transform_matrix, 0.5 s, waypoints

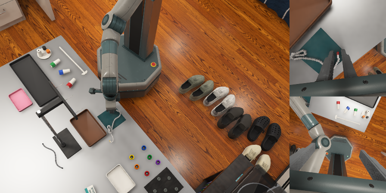R 437 71 546, 0 0 -100, 0 -100 0, 128. L 632 374 17, 0 0 -100, -73 -69 0, 20. Camera 1014 757 1258, -40 -21 -89, -61 79 9
right matrix: 1.000 0.000 -0.002 0.437 0.000 -1.000 -0.001 0.071 -0.002 0.001 -1.000 0.546; gripper: 0.128
left matrix: 0.687 -0.727 -0.004 0.632 -0.727 -0.687 0.002 0.374 -0.004 0.002 -1.000 0.017; gripper: 0.020

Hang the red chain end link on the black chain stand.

right matrix: 1.000 0.000 -0.001 0.437 0.000 -1.000 -0.001 0.071 -0.001 0.001 -1.000 0.546
left matrix: 0.687 -0.727 -0.005 0.629 -0.727 -0.687 0.002 0.378 -0.005 0.003 -1.000 0.017
